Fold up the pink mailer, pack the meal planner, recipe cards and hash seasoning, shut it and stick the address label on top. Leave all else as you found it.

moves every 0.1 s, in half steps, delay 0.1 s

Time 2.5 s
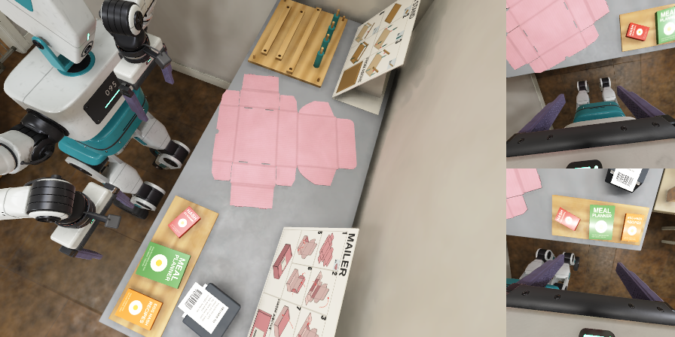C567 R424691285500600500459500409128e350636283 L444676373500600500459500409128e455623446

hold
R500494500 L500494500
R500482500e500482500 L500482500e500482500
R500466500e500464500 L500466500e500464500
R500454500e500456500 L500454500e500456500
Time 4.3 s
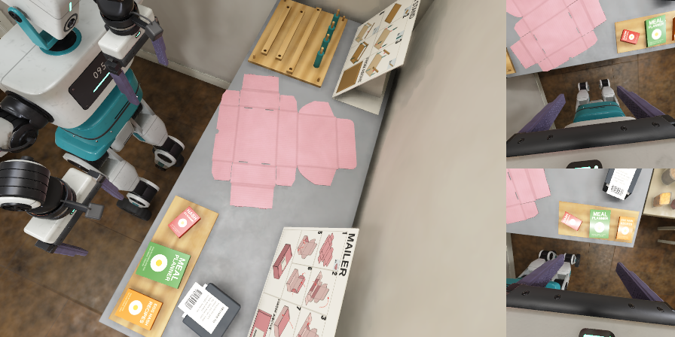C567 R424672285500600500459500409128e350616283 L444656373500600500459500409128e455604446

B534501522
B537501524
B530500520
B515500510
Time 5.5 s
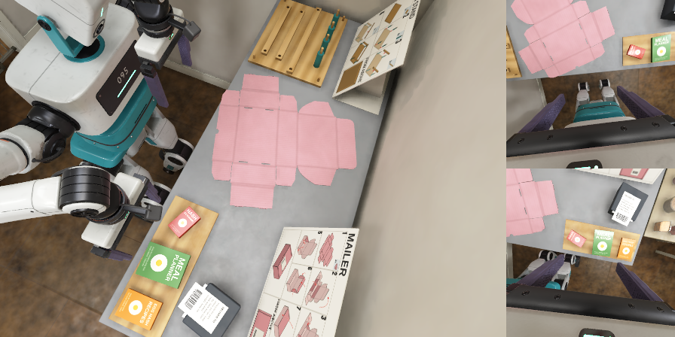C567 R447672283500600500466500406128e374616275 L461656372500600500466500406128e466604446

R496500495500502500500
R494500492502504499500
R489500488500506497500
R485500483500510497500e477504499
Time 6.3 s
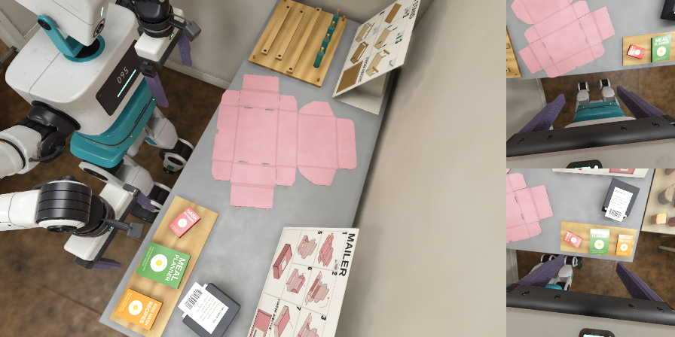C567 R443673278503600502457503410128e367619274 L461656372500600500466500406128e466604446

R471512474506516495500e460524492
R469514475506518495500e460528492
R472518478508518494500e460534492
R473522483511516495500e461538491
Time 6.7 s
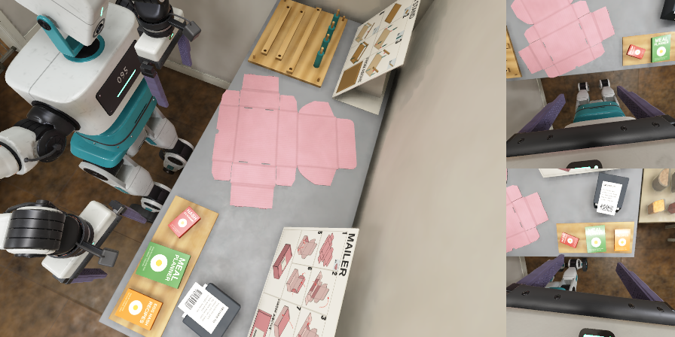C567 R437675272508599506446510416128e358625272 L461656372500600500466500406128e466603446

R475526486511516495500e466542490
R479532491512514496500e467546489
R483536497514512495500e473550487
R490538503516510495500e478554487
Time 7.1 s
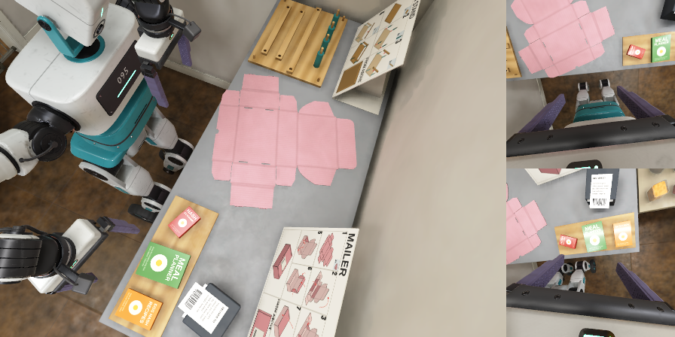C567 R431681269514598514437520425128e350635270 L461656372500600500466500406128e466604446

R495540511516508495500e487556485
R504540519515506497500e495558484
R510538527516502498500e504558482
R516538533516498498500e513558481
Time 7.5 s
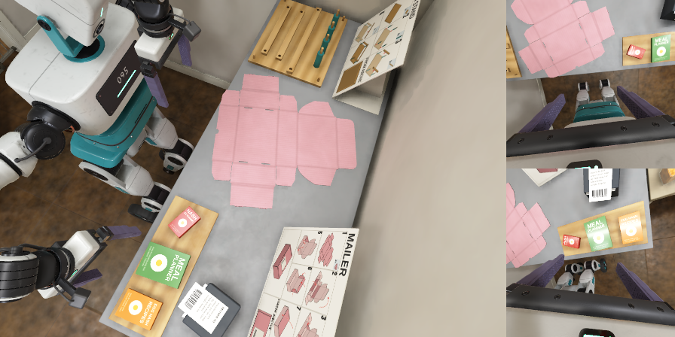C567 R430689271520595525434532432128e346647267 L461656372500600500466500406128e466604446

R523536538513496498500e520554480
R527532544512494499500e527550480
R528526549510490500500e535544480
R531522552507488500500e540536480
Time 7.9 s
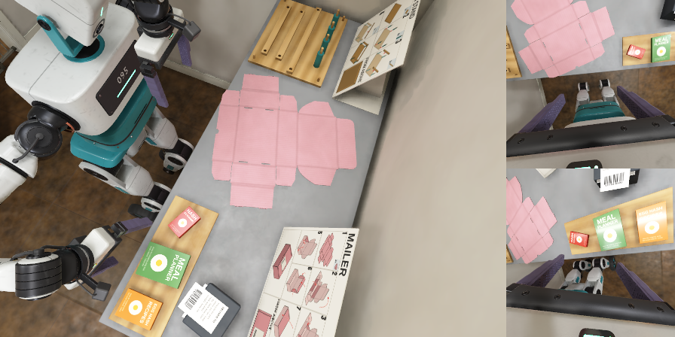C567 R435697280521591536436540435128e350659263 L461656372500600500466500406128e466603446

R532518554503488500500e545528484
R531514552501486502500e551524482
R528512552500484503500e552510487 Le501498502
R525510551497484502500e552500489
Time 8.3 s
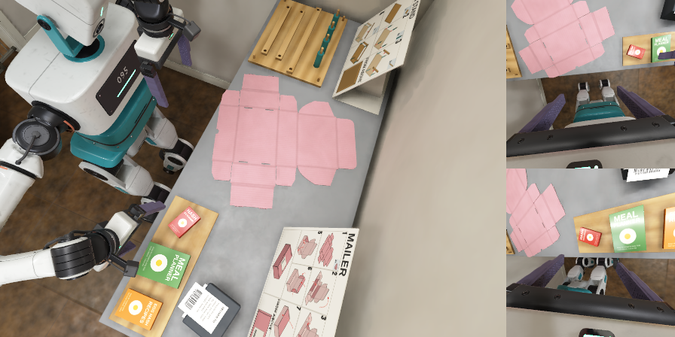C567 R442701291516590540442541430128e361666259 L461656372500600500466500406128e466603446

R525506551491484501500e556492491 Le500500500
R520504545490486503500e552484494 Le500502500
R514502537488488504500e548480497
R510502530485488503500e544474500
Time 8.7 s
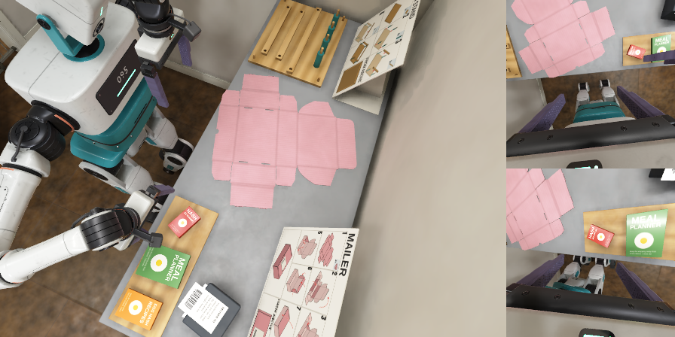C567 R447703302509593537450536421128e372665257 L461656372500600500466500406128e466603446

R508502524484488502500e538470502
R507502520484490502500e535466504
R505500514484492502500e531466505
R503500508484494502500e528464507
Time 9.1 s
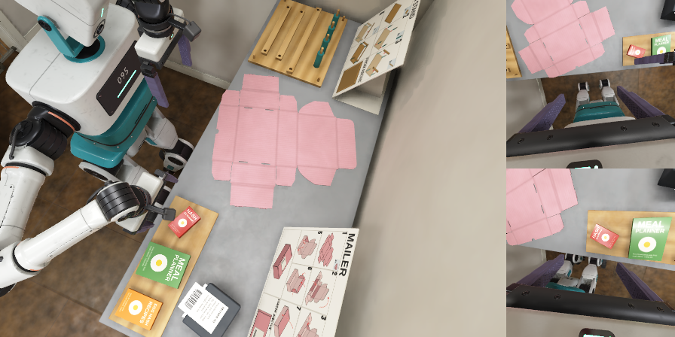C567 R449704307504597525456525413128e381658257 L461656372500600500466500406128e466604446

R502500503482494503500e525464507
R500498500484496502500e519466509
R499498498487498502500
R499498496487498502500e513472508
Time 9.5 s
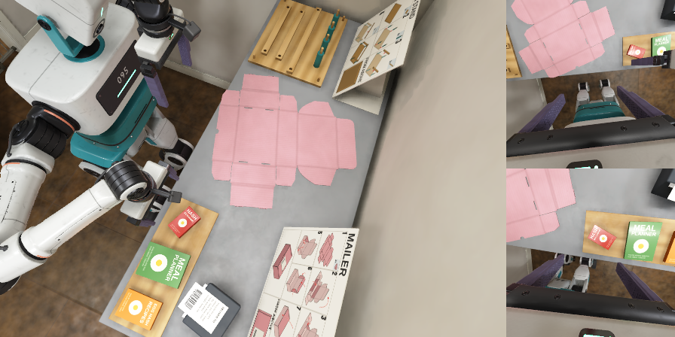C567 R449704308501599513460512409128e387650259 L461656372500600500466500406128e466604446

R500498493487498502500
R499498496490500500500e506476508
R498500497493500500500
R499498496493500500500
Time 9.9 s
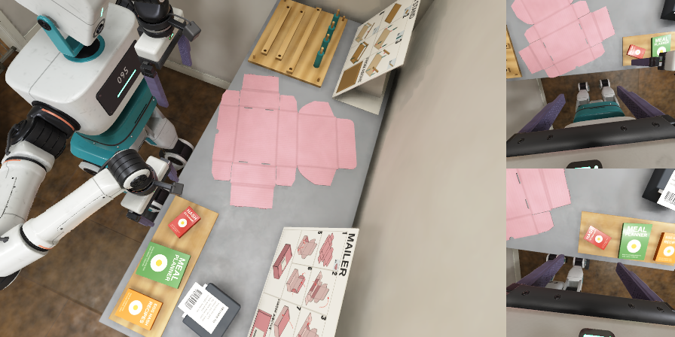C567 R449703307500600503460503408128e389645260 L461656372500600500466500406128e466604446

hold
Re497490502
R499500498
hold
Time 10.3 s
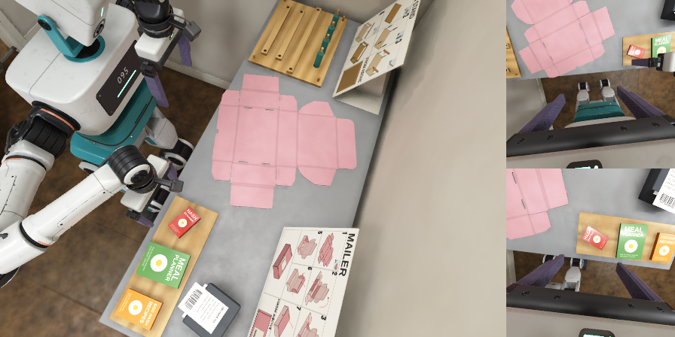C567 R449703307500600500460500408128e390643261 L461656372500600500466500406128e466604446

hold
hold
R519510513500496500460 L516530528500496500460
R538518524500490500460 L530558558500494500460
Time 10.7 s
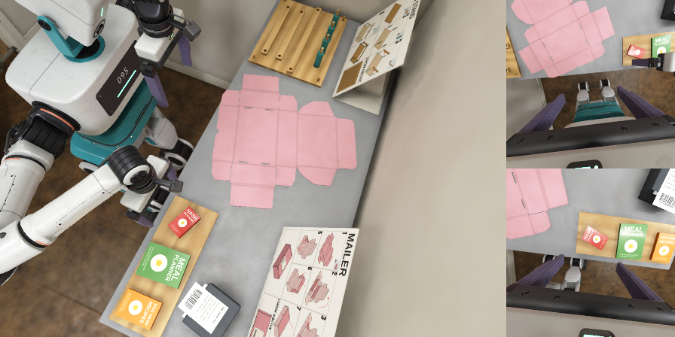C567 R449703307500600500461500408128e389643261 L461657373500600500466500406128e466604446

R545522531500488500460 L538570569498492501460e526526576
R545522531500490500500 L537568567498492501500e519528573
R543524528500490497500 L533566565502492499460
R543524528500488497460 L534568567502492499460
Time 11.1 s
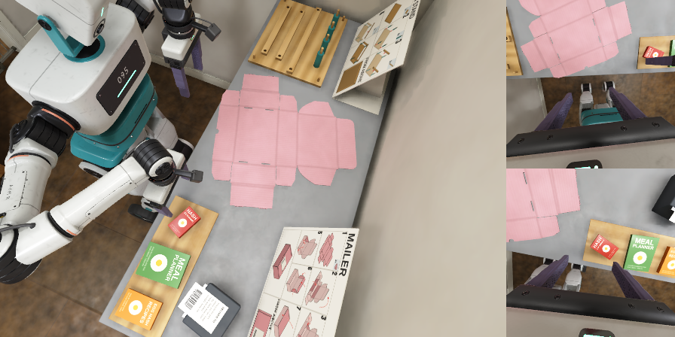C567 R459708313499600500468500405096e401641264 L469672387500600499472499404088e471609461

R543522528502488499460 L536568566500492500460
R544522530502490499460 L536568566500492500460e508542566
R543522528502490499460 L536566566500492500460e503542565
R543522528500490500471 L534566567500492500466e500546562
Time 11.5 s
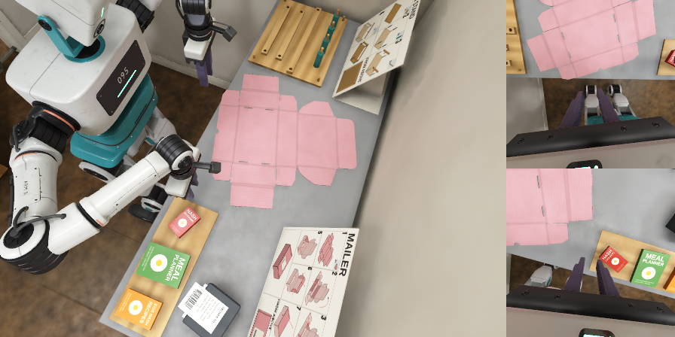C567 R469713320500600501477501403018e411641268 L477688402500600499478499402024e475619476

R543522528499490498500 L534568567500492500500
R543522528500488497500 L536568566500492500500
R543522528502490499500 L536566566502492499500
R540526528502490499500 L536566566502492499500
